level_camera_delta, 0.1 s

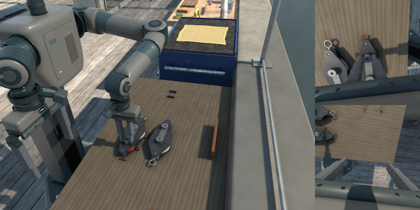R -301 476 433, 0 100 0, -32 0 -95, 128. L -154 687 690, 0 100 0, -96 0 28, 28. Base. Camera 739, -3 60 80, 100 4 0

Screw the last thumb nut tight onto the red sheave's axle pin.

R500500500500500500500 L500500499500488500472 B500500500
